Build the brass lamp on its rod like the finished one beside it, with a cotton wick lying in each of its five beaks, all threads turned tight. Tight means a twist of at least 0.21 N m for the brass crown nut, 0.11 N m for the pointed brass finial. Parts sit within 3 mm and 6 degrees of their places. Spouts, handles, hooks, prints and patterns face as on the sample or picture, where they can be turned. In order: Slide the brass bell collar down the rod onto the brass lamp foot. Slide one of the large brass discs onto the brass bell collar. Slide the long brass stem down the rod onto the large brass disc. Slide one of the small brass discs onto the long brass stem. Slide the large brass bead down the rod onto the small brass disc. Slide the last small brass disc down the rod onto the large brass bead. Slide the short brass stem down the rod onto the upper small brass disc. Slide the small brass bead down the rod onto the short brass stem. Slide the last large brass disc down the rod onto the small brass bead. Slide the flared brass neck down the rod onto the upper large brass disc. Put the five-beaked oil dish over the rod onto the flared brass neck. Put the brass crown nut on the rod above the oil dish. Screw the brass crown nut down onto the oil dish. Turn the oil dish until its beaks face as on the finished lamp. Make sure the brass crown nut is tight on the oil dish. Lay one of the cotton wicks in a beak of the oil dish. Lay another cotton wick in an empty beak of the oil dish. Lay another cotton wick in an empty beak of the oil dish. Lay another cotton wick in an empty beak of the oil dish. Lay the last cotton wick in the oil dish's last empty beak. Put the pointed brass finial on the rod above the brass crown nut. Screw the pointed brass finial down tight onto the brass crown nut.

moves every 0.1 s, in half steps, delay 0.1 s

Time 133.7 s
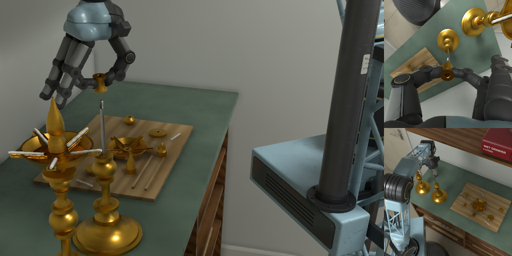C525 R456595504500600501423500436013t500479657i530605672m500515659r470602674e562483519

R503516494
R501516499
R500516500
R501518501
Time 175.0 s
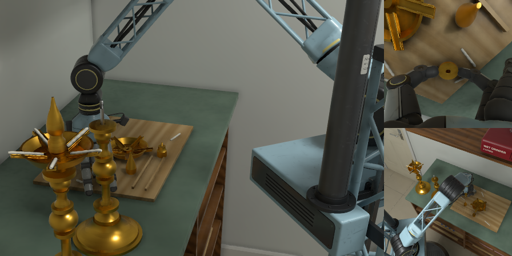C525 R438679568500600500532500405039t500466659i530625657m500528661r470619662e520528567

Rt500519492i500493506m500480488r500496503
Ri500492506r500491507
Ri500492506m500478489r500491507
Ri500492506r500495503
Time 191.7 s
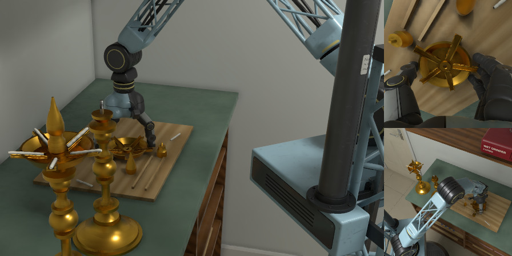C525 R456677601500600500409500460134t500422677i530566679m500579678r470566679e527522569

Ri500495500m500486502r500495500
Ri500496500m500482502r500496500
Rm500481503
hold
hold
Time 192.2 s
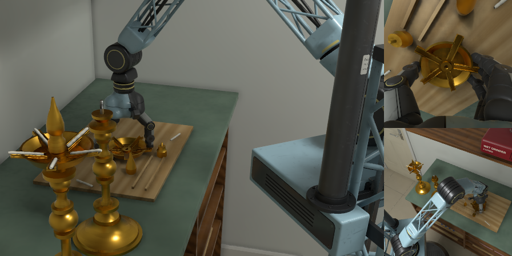C525 R456677601500600500409500460133t500424676i530559678m500581676r470560678e527522569

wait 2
R501494499
R501488499
R500474500
R501462499
R504444485500502500500
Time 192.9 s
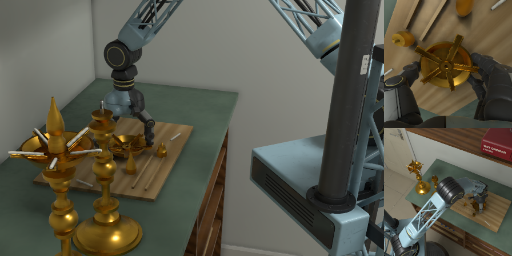C525 R456673601500600500409500460133t500424676i530559678m500581676r470560678e529520567

R509432466500504500500
R514424445500508500500
R518424430499510499500
R521424421499512499500
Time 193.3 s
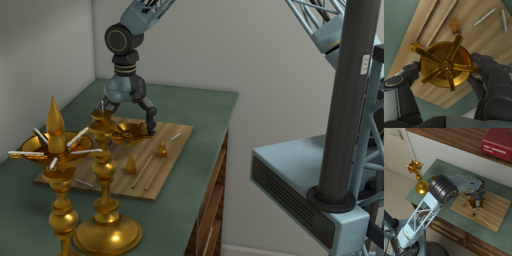C525 R459658590499600500407500464133t500424676i530559678m500581676r470560678e536508558

R520422420500512500500
R518422418499512499500
R515420418499512499500
R511420420499512499500
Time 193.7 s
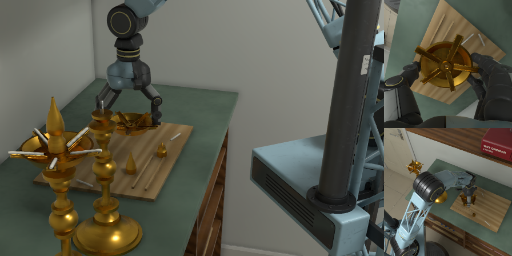C525 R463642573499600500404499473133t500424676i530559678m500581676r470560678e545496544

R508418420499512499500
R503418422499512499500
R497418422499512499500
R493418424499512499500
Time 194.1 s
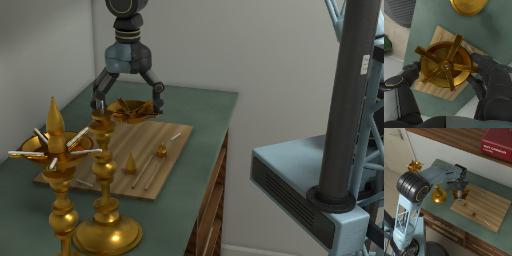C525 R464625557499600500402499482133t500424676i530559678m500581676r470560678e555488532

R488416425499510499500
R484414426499510499500
R480414428499512499500
R478418432499512499500
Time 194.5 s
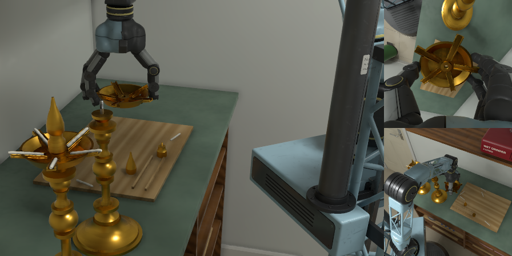C525 R461610543500600500401500489133t500424676i530559678m500581676r470560678e560485525

R475424437500510500500
R478432446500508500500
R482442453499508499500
R486454463499506499500
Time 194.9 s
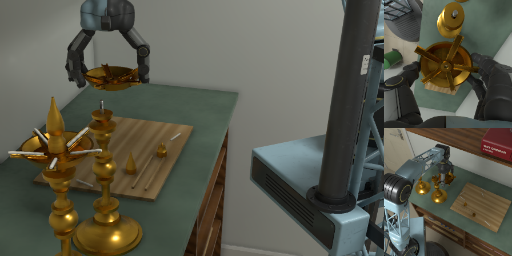C525 R457595530500600501400500496133t500424676i530559678m500581676r470560678e564483519

R489464472500504500500
R493476482500504500500
R496484490
R499492496
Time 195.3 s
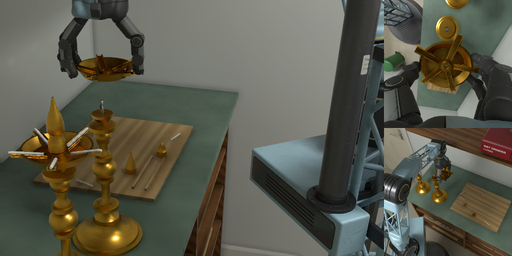C525 R455588524500600501400500500133t500424676i530559678m500581676r470560678e564483517

hold
R501496499t500510501m500480503
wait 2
R502500490
R502502476
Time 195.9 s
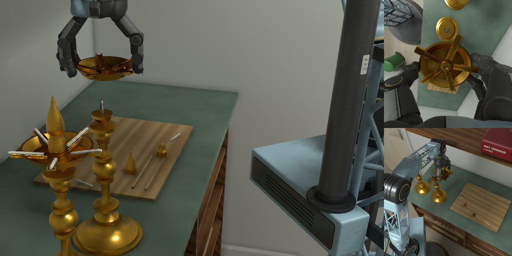C525 R454588524500600500400500500133t500424676i530559678m500580676r470560678e564483517

R502502462
R502504453
R502506448
R502506445
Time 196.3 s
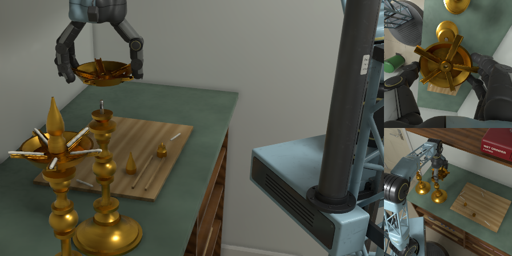C525 R455590515500600500400500500133t500424676i530559678m500580676r470560678e564483515

R504504449499500501500
R503506455
R502508467
R500510480
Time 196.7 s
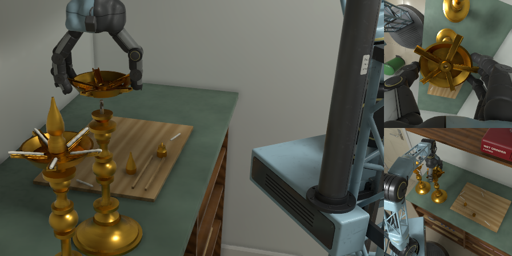C525 R455591505500600500400500500133t500424676i530559678m500580676r470560678e564483513

R500512492
R501514499
R500514500
R500516500
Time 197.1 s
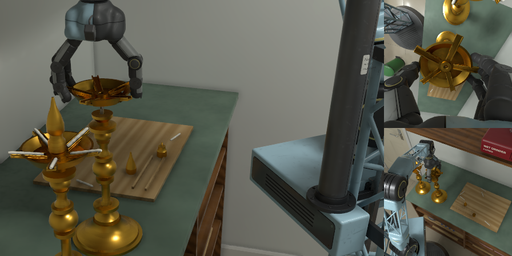C525 R455595503500600500400500500133t500424676i530559678m500580676r470560678e562483514

R503516500
R503516500
R500514500
R501514499
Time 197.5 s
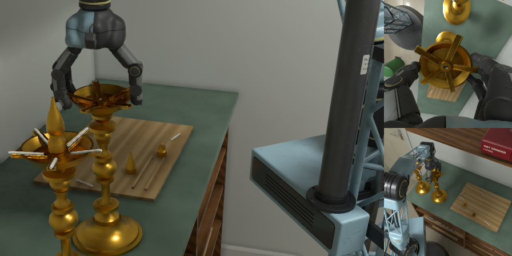C525 R455599503500600500400500500133t500423676i530559678m500580676r470560678e561484514

R501512499
R501510499
R500506500
R500504500
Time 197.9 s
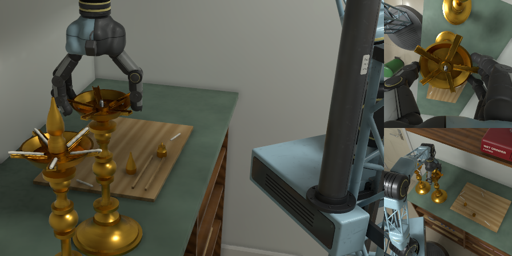C525 R455602503500600500400500500133t500423676i530559678m500580676r470560678e560484514

hold
hold
R501498499
hold
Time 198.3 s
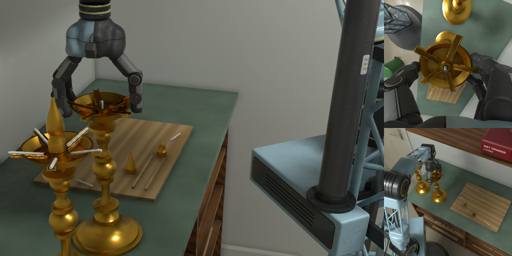C525 R455602503500600500400500500133t500423676i530559678m500580676r470560678e560484514

R501500499t500510502m500481504
Rt500508502i500505501m500483504r500504501
Rt500501503i500519500m500491504r500519499
Rt500490501i500546491m500502503r500542493
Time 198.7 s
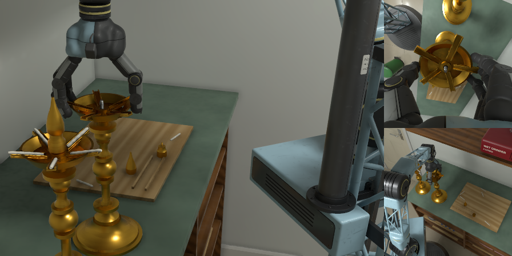C525 R455602503500600500400500500134t500423676i530562679m500580677r470563679e560484514

Rt500486500i500548486m500507502r500545488
Rt500486499i500537485m500505501r500538485
R501500501t500493499i500521487m500507499r500522487
Rt500497499i500512492r500515489
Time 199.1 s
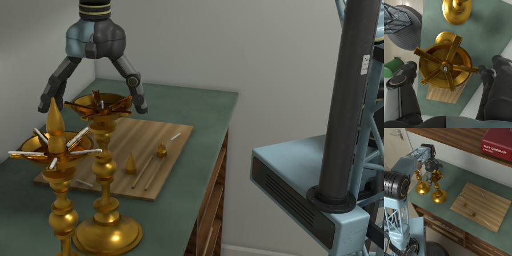C525 R455602503500600500400500500152t500408676i530613666m500586679r470613666e560484514

Ri500509493m500504499r500509492
Rt500499499i500506495m500501499
R501494501t500503500m500496500
R501482501t500507500m500493500
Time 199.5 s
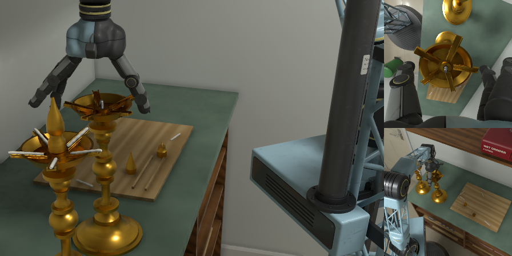C525 R455602503500600500400500500152t500408676i530624658m500590678r470624657e560484514

R504472510t500510500m500490500
R508464523500502500500t500511500m500490500
R516468548t500510500m500490500
R523478575500504500500t500508500m500489500
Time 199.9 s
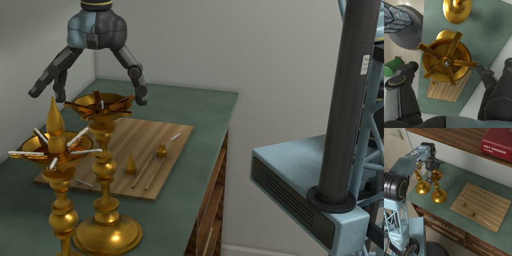C525 R456596507500600500400500501135t500419676i530625657m500578678r470624657e564483514

R528498592500506500500t500507500m500489500
R531520598501506499500t500506499m500489499
R531540595501506499500t500506499m500489500
R528552592500506500500t500507499m500489500
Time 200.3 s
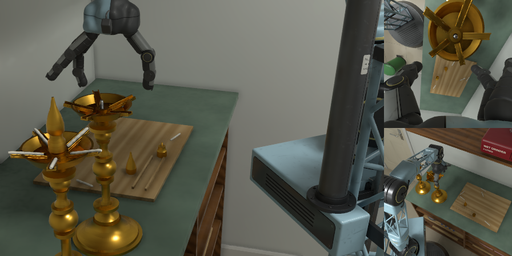C525 R462597526500600500400500504113t500428676i530625657m500564678r470625657e568482517

R528558590500506500500t500508500m500489500
R528558587500506500500t500509500m500489500
R527560585501506499500t500509500m500488497
R527564585503506500500t500509500m500488492e477508525
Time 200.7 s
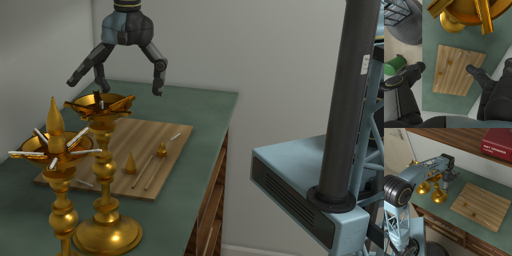C525 R467608543500600499400500508095t500435676i530625657m500553678r470625657e566483522

R526568584501506501500t500509500m500488487e474510528
R526570578501506501500t500509500m500490485
R524572577t500509500m500496493
R523574575501504499500t500510496m500496495
